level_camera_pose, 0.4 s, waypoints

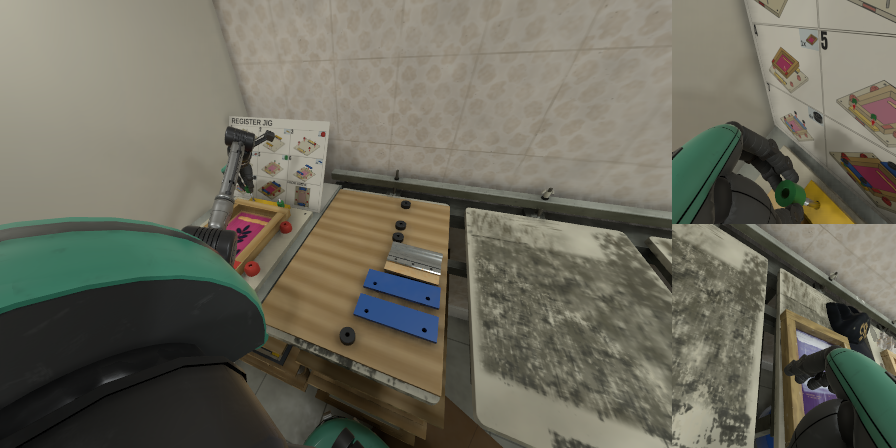R 534 336 -29, 3 100 0, 67 -2 74, 96, tips 15 -12 123, 21 106 124, 4 106 125, -13 107 122, -28 104 102. L -337 401 676, 0 100 0, 75 0 -66, 16, tips 15 -32 124, 24 -62 125, 6 -62 125, -10 -42 56, -22 -42 51. Base. Head 42 35. Camera 1292, -5 66 75, 100 7 0
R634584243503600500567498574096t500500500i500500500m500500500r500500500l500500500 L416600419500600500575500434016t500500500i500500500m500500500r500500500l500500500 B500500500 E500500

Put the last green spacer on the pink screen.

L416602419500600500575500434001t501484495i499509497m500508497
